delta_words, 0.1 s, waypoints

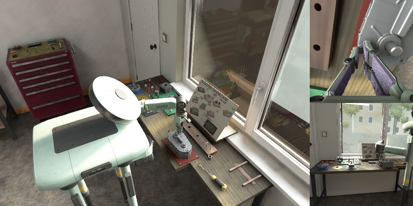R 136 1109 1144, 0 100 -1, -73 -1 -68, 8. Base. Camera 1209, -3 60 80, 100 4 0

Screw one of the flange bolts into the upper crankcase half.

R right 2 down 1 cw 41 tipright 1 open 1 B500500500
